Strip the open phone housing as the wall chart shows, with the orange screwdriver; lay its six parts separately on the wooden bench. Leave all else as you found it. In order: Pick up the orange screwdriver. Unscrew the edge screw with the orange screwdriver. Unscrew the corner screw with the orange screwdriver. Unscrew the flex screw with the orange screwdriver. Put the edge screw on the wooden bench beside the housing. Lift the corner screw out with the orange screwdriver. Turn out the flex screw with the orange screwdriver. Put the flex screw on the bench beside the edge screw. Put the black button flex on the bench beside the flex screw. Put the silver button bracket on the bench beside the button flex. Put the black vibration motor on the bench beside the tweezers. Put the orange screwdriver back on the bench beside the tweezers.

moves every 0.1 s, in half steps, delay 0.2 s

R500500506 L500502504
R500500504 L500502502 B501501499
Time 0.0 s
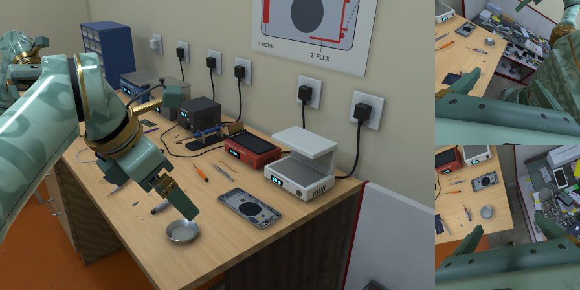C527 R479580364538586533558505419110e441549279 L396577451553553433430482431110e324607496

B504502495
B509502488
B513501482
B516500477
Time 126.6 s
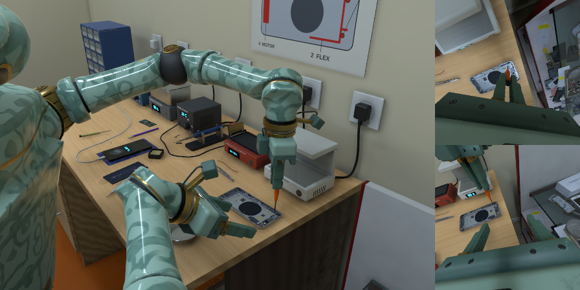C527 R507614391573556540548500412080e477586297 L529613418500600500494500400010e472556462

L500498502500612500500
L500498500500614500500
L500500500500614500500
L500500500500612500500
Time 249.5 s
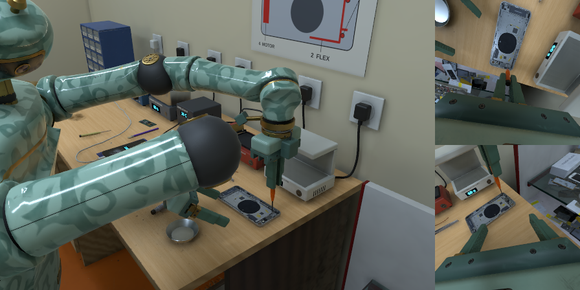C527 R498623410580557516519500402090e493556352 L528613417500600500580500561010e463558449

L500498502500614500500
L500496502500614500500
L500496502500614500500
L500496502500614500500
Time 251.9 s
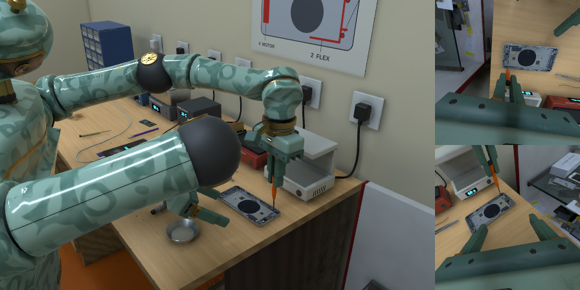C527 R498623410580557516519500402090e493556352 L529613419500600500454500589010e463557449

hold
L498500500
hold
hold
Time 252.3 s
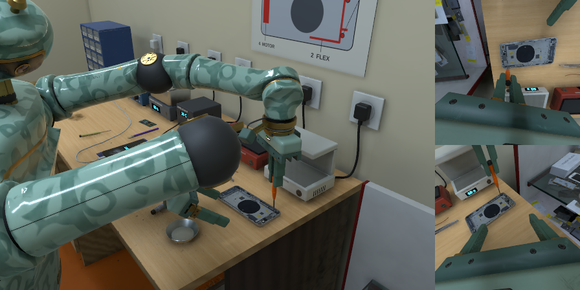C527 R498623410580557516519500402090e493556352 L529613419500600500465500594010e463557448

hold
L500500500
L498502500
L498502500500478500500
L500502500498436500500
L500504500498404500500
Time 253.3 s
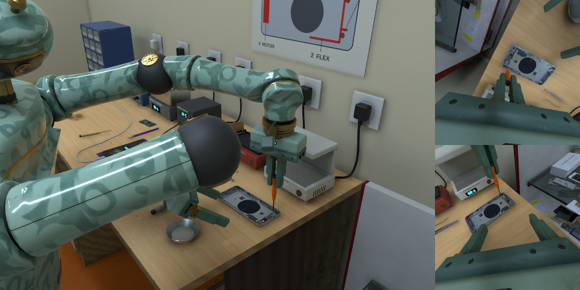C527 R498623410580557516519500402090e493556352 L529614420500600500414500551010e463557449

L500506500500392500500
L500508500500392500500
R500500500 L500506500500394500500
L500506502500394500500
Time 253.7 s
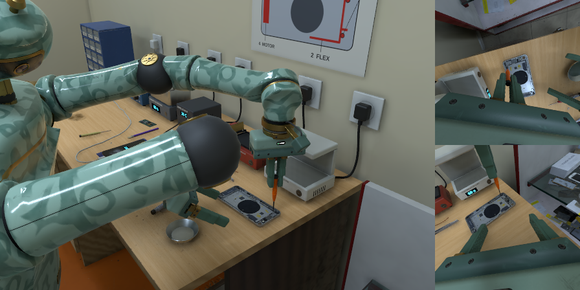C527 R498623410580557516519500402090e493556352 L529614420500600500403500476010e463557449

L500504502500394500500
L498504500500392500500
L498506500502392500500
L498504500500394500500
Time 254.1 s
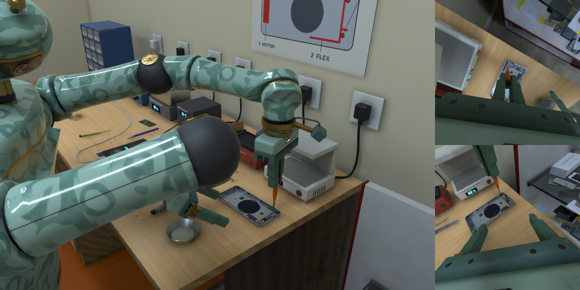C527 R498623410580557516519500402090e493556352 L529614420500600500447500415010e463558450

L500504500500394500500
L500504500500392500500
L500504500500392500500
L500504500500394500500
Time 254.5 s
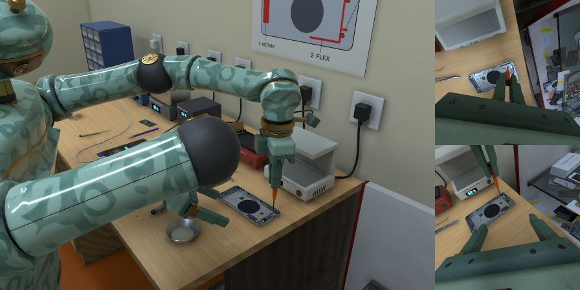C527 R498623410580557516519500402090e493556352 L528614420500600500522500402010e463557450

L500504500500394500500
L498504498500392500500
L498502498500392500500
L500502500498392500500
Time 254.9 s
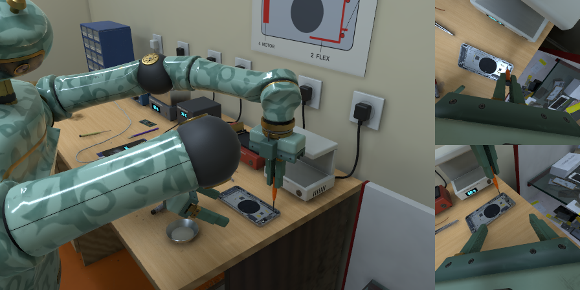C527 R498623410580557516519500402090e493556352 L528614420501600500584500445010e463558450

L500502500498394500500
L500502500498392500500
L500502500500392502500
L500502500500392502500
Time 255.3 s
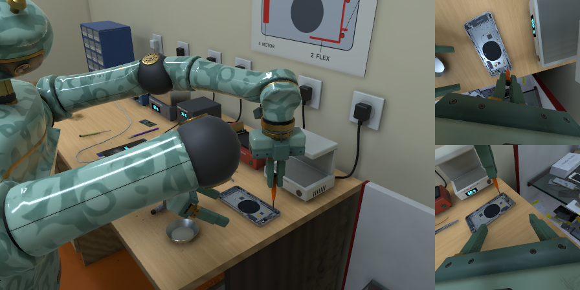C527 R498623410580557516519500402090e493556352 L528614419501600500598499519010e463558450

L500500500500394500500
L500500500500404498500
L500502500500420500500
L500502500500444500500
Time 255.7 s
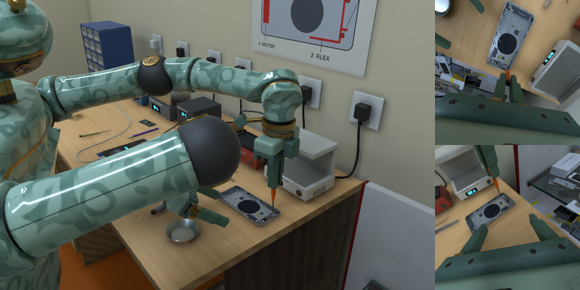C527 R498623410580557516519500402090e493556352 L528614419500600500557500582010e463559450

L500502498500474500500
hold
hold
hold
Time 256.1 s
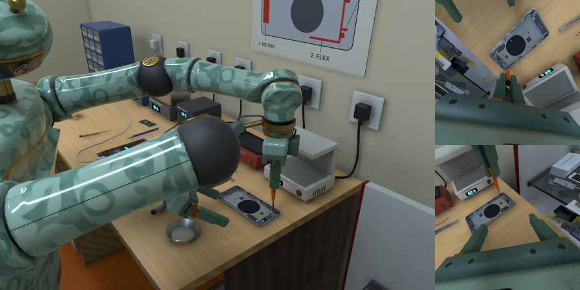C527 R498623410580557516519500402090e493556352 L529614419500600501527499596010e463559449

hold
hold
L500500500
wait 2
L500492500
L500486500
hold
L498496498500508500500
L498498498500546500500
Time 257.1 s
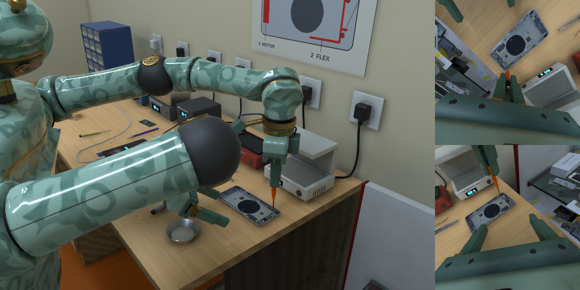C527 R498623410580557516519500402090e493556352 L529613419500600500527500596010e463558449

L500498500500588500500
L500500500500608500500
L498500500500614500500
L496498498500614500500
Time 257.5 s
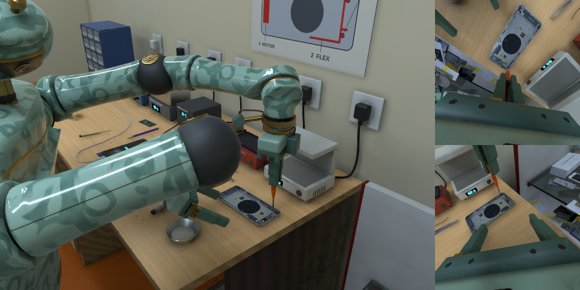C527 R498623410580557516519500402090e493556352 L529612419500600500556500583010e463558449

L494496496500614500500
L492496493500614500500
L490498493500614500500
L490498493502614500500
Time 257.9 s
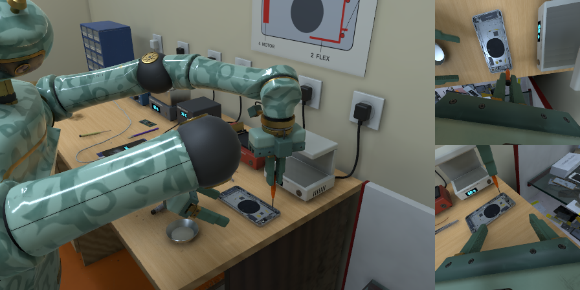C527 R498623410580557516519500402090e493556352 L528612419500600500599500516010e463557450

L487498491500614500500
L487498489500614500500
L487498489500614500500
L487500489500614500500
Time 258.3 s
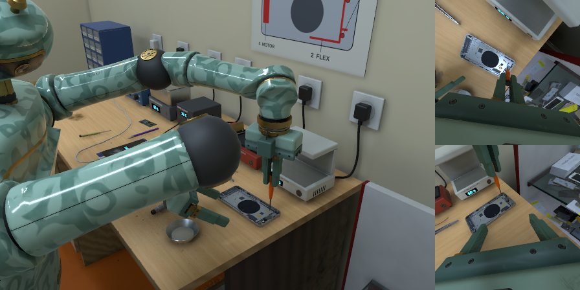C527 R498623410580557516519500402090e493556352 L526612417500600500578500437010e462555451

L487502489500614500500
L487502489500614500500
L487504489500614500500
L489504489500614500500
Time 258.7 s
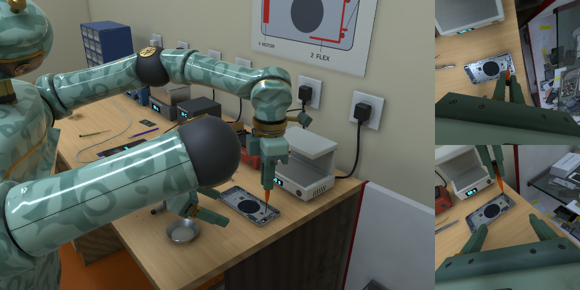C527 R498623410580557516519500402090e493556352 L523612415500600500507500400010e462554453

L489504491500614500500
L491504491500614500500
L494504492500614500500
L496502494502616500500
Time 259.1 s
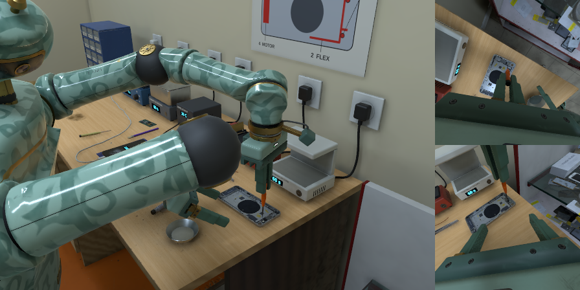C527 R498623410580557516519500402090e493556352 L521613413500600500431500427010e461553453

L498500498502614500500
L498500498500614502500
L498500500500614502500
L500500500500614500500
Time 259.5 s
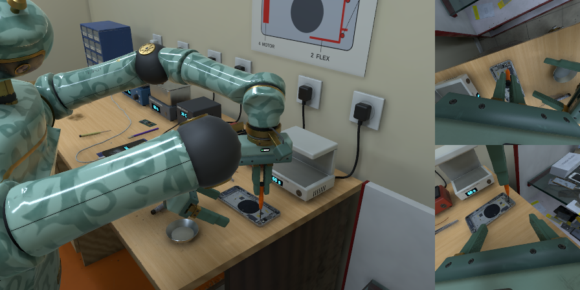C527 R498623410580557516519500402090e493556352 L520613411501600500400501501010e461553453

L500498500500612500500
L500498498500596500500
L500498498500574500500
L498500500500542500500
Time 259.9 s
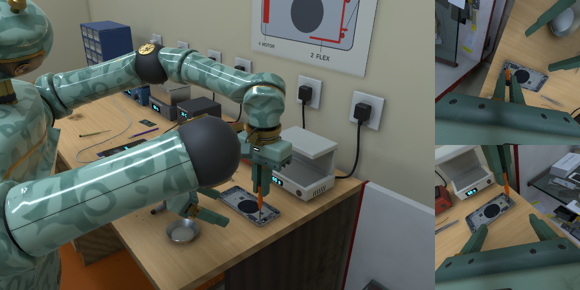C527 R498623410580557516519500402090e493556352 L520613411500600500433500574010e461553453

hold
L500500500500502500500
hold
hold
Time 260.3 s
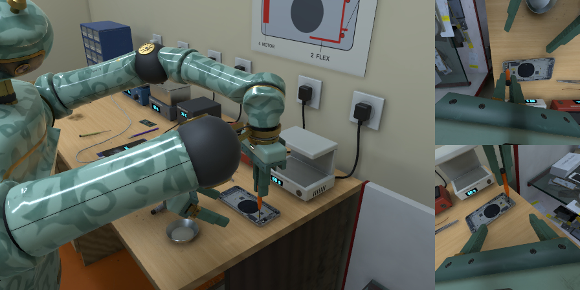C527 R498623410580557516519500402090e493556352 L520613411500600500462500593010e461552453

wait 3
L500500500
L500502502500476500500
L500504502500434500500
L500504500500404500500
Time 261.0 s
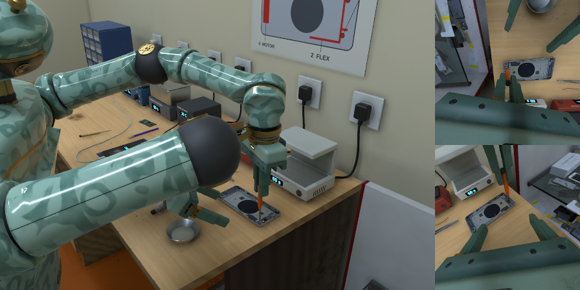C527 R498623410580557516519500402090e493556352 L520613411500600500462500593010e461553453

L500502500500394500500
L500504500500390500500
L498506500500390500500
L498506500500390500500
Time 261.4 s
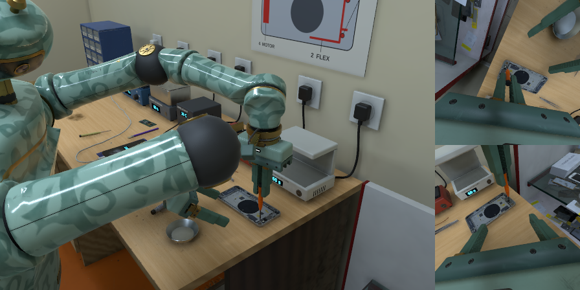C527 R498623410580557516519500402090e493556352 L520614411500600500417500555010e461553453

L498504500500392500500
L500504500500392500500
L500504500500392500500
L500506500500390500500
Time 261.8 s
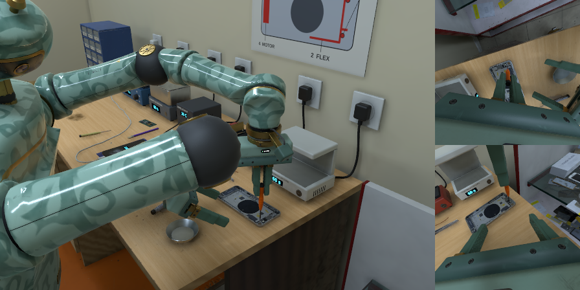C527 R498623410580557516519500402090e493556352 L520614411500600500402500479010e461553453

L498506500500390500500
L498504500500390500500
L498504500500392500500
L500504500500390500500
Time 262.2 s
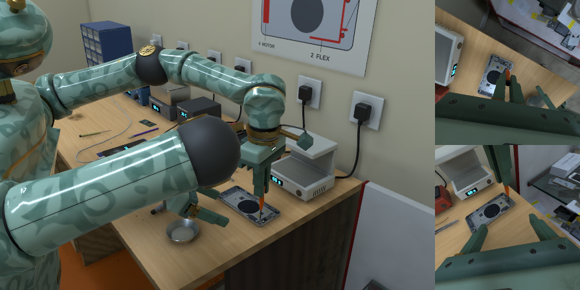C527 R498623410580557516519500402090e493556352 L520614411500600500446500416010e462554453

L500506500500390500500
L500504500500392500500
L498504500500390500500
L498504498500390500500
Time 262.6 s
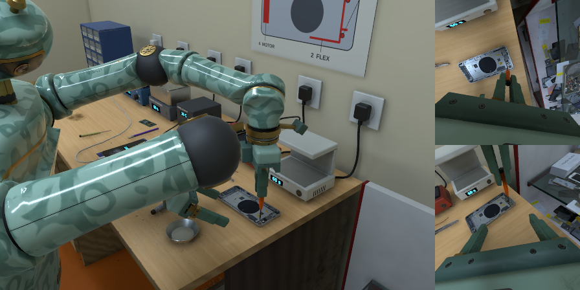C527 R498623410580557516519500402090e493556352 L520614412500600500522500402010e462554454

L500504498500390500500
L500504498500392502500
L500502500500392502500
L500502500500390500500
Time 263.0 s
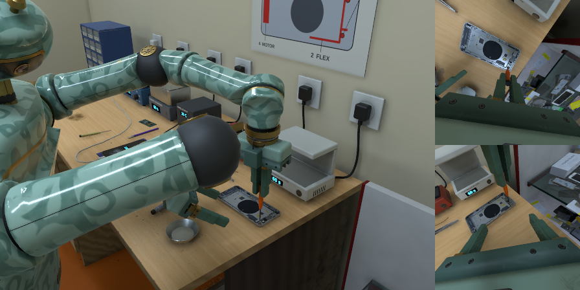C527 R498623410580557516519500402090e493556352 L520614411501600500585500447010e462554454

L500502498500390500500
L500502498500390500500
L500500498500390500500
L500500500498400498500
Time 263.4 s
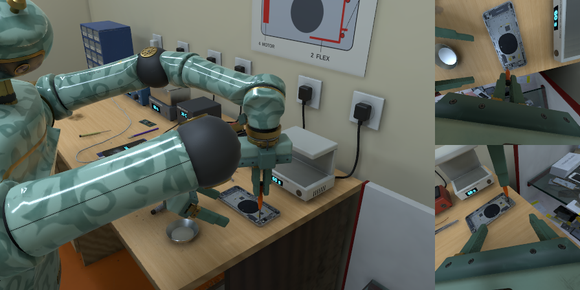C527 R498623410580557516519500402090e493556352 L520614411500600500597500523010e462555454

L500500500498418498500
L500500500500444500500
L500502500500474502500
hold
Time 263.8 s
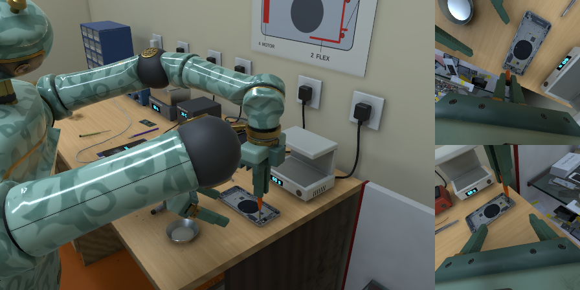C527 R498623410580557516519500402090e493556352 L520614411501600500559500581010e462556454

hold
L500500500
hold
hold
hold
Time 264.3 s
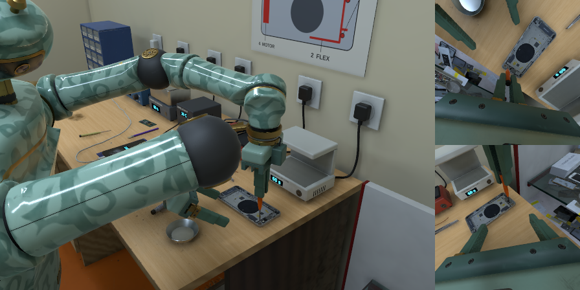C527 R498623410580557516519500402090e493556352 L520614411500600500549500587010e462556454

L500494500
L498488500500502498500
L494486506498518496500
L487488517494536494500
L478488531489550489500
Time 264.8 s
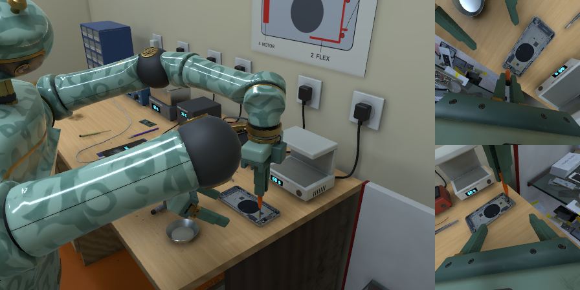C527 R498623410580557516519500402090e493556352 L520612411501600500551500586010e462555454

L471490542487558483500
L463492552487566477500
R500500500500502502491 L459496557486572473500
R512502495499506514500 L458500559488576469500
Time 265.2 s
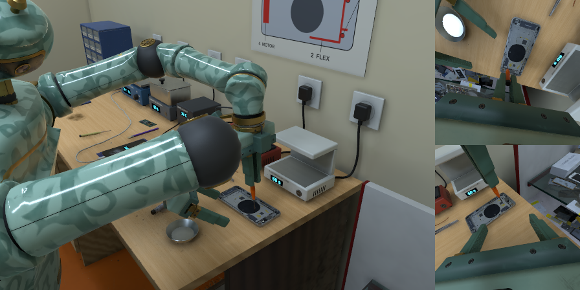C527 R498623410580557516520500402090e493556352 L515610418509599491579498561010e458553469

R523506491498512528488 L458502559490576467500
R535508486497516540500 L461506555496576464500
R537508486495518546488 L467508546502574464500
R539506486497518550500 L474510536506574466500
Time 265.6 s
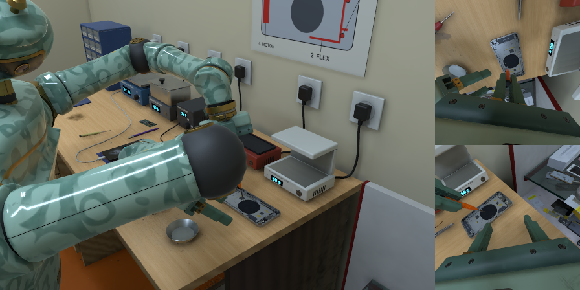C527 R501623409573568511514501401068e495556347 L507610430523594474597479513010e446557494

R539506486497518550487 L483508523512570469500
R539506486497518548500 L493508510516562475500
R537504488495518548487 L498510504517556477500
R538504492495520548500 L500510500515550481500
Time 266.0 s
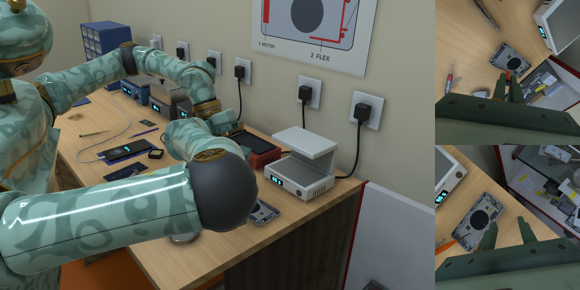C527 R510625406545589500500501400043e497560336 L502612437530589466583458462010e435562506

R536504500497518546491 L500510500513540485500
R535508520497516542500 L500506500509524491500
R535510542496514534492
R532514558498512528500
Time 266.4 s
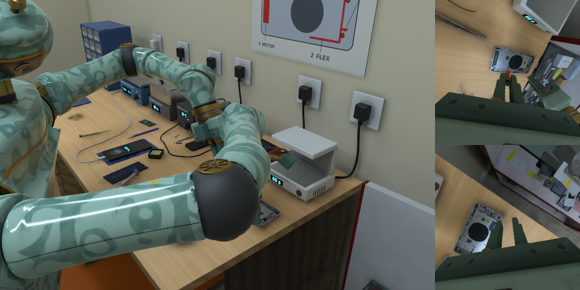C527 R518626405511599494487495401021e498564337 L502615437529589466560455434010e434563507

R530514558497510522494
R521518541499506514500
R509520521498504506500
R504512508
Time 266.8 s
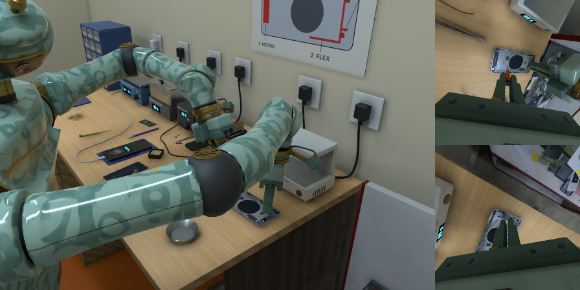C527 R524629416489599492481490402005e495570356 L502615437529589466559455433010e435563507

hold
hold
R500500500
hold
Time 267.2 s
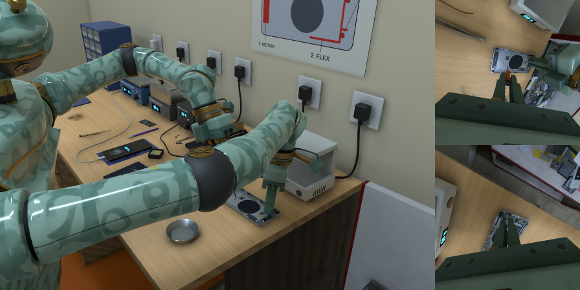C527 R525631418488599491480489403005e492573362 L502615437529589466559455433010e435563507

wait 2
L498502500
L498506500
L500508500
L500508500
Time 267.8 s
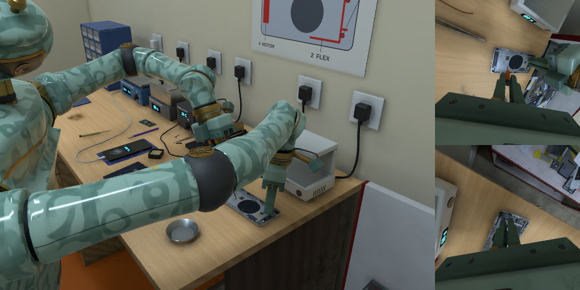C527 R525631418488599491480489403005e492573362 L502615437529589466559455433010e435563507

L500508498
L498510498
L498510500
L500498500
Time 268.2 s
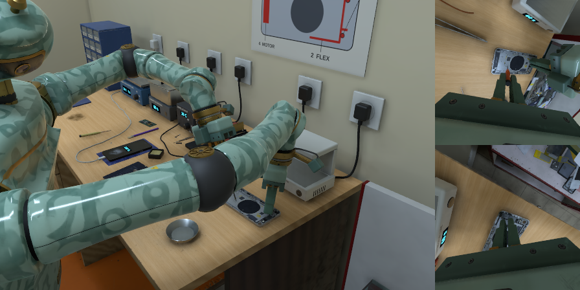C527 R525631418488599491480489403005e492573362 L502617437529589466559455433010e435564507

L500498500
hold
hold
hold
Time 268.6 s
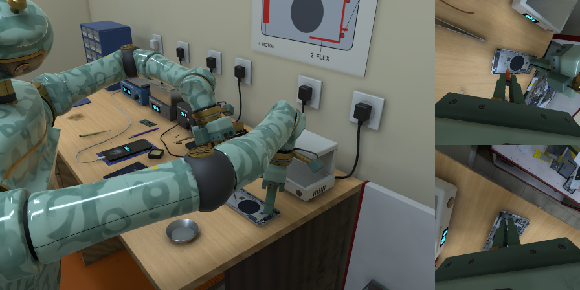C527 R525631418488599491480489403005e492573362 L502617437529589466559455433010e435564507

hold
hold
L498502500
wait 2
L500502500500500500500
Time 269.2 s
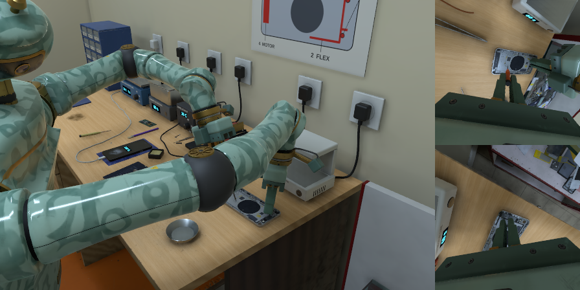C527 R525631418488599491480489403005e492573362 L502617437530589466559455433010e435564507

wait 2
R500500500
R500502500
R502504500
R502506500
R500506500
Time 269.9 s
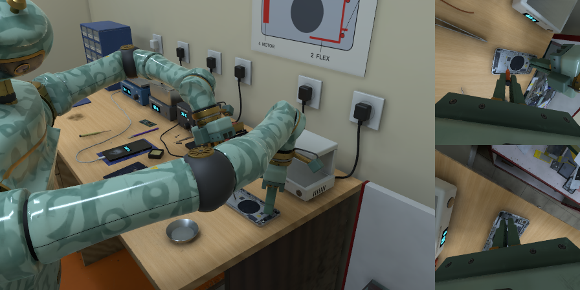C527 R525631418488599491480489403005e492573362 L502617437530589465559454433010e434564507

hold
R500504500
R500506500
R500506500
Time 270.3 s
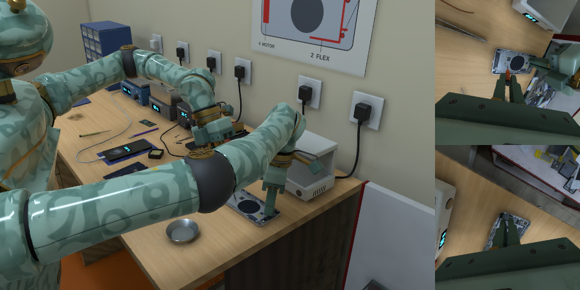C527 R525632418488599491480489403005e492574363 L502617437530589465559454433010e434564507

R500500500 L500500500
hold
hold
hold
hold
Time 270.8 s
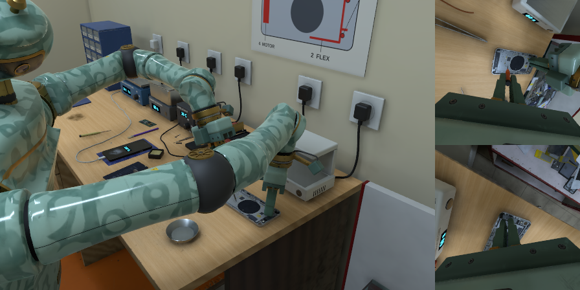C527 R525633418488599491480489403005e492574363 L502617437530589466559454433010e434564507

hold
R500502498
R500504498
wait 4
L500502500
hold
hold
R500506500
R500508500
R500510498
hold
R500512498500500500497
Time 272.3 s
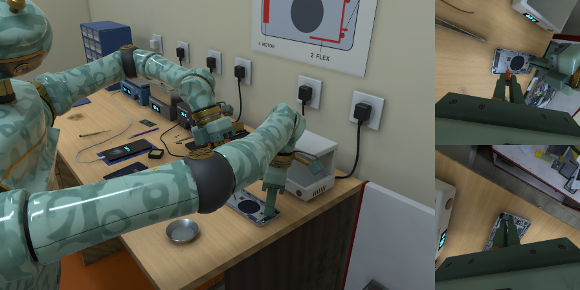C527 R525633418488599491480489403004e492574363 L502617437530589466558454433010e434564507

hold
hold
hold
hold
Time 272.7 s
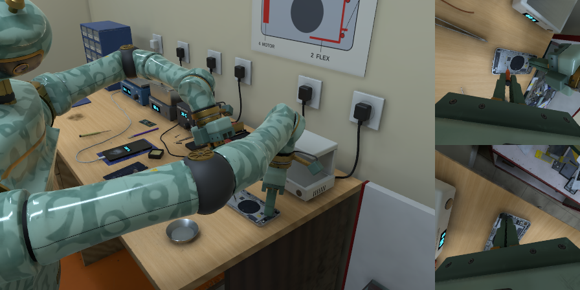C527 R525633418489599492480490403001e492574362 L502617437530589466558454433010e434564507

hold
R500510500498500502509
hold
hold
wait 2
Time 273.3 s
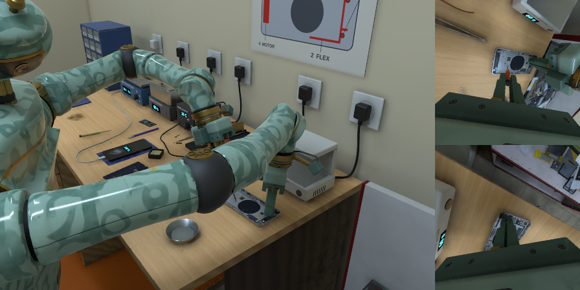C527 R525633418488599491480489403002e492574363 L502617437530589466558454433010e434564507

hold
L500506500
hold
L500508500
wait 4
